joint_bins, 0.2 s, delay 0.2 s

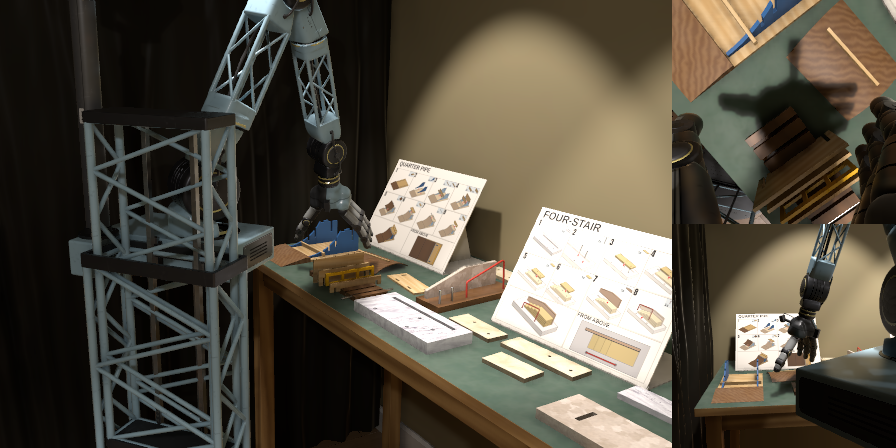R joints 40 20 22 140 13 5 44, 534 -124 956, 31 5 -95, 23 -97 3, 152, tips 0 -101 171, 30 98 174, 0 99 173, -30 99 173. Torso joints 536. Camera -1328 -897 1505, 90 37 -25, 38 -92 1

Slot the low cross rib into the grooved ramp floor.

155 131 146 131 124 127 111 255 128 128 128 128 128 128 128 128 128 128 128 128 128
